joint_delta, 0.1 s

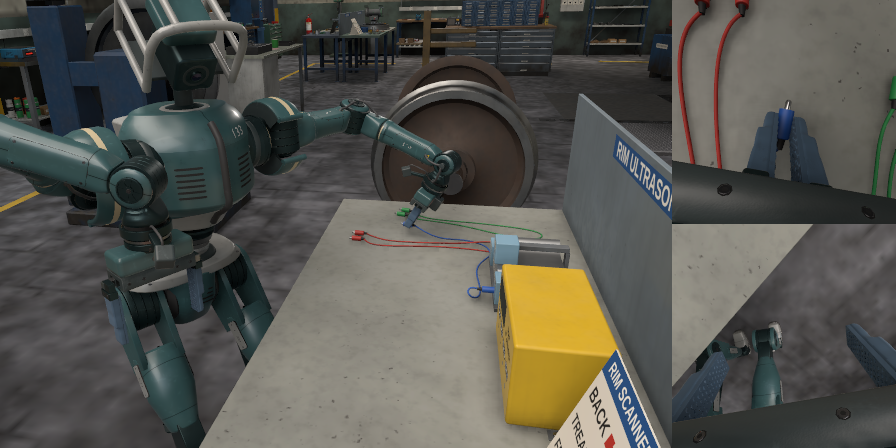R joints -30 129 31 117 -62 71 -137, 388 -284 203, 0 0 -100, 0 -100 0, 110. L joints 94 103 -113 90 -88 98 6, 176 584 36, -45 -15 -88, -32 95 0, 13. Torso joints 357. Base. Camera 1073 -591 633, -66 65 -38, 71 71 -2

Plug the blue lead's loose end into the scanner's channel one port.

L497470522550490521507487 B500500500
